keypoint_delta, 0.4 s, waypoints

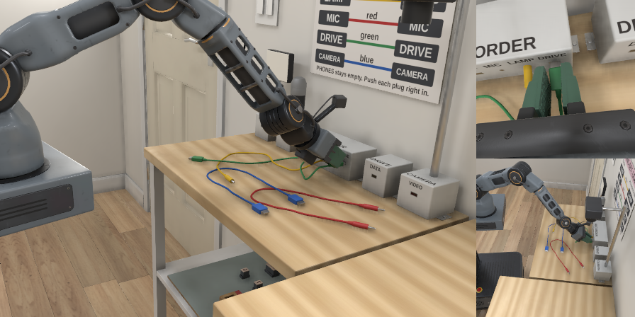R 229 349 1030, 70 59 41, 51 0 -86, 16. Base. Camera 1207, 1 33 94, 100 -3 0

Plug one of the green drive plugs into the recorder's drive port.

R509500506509500487493500514 B500500500
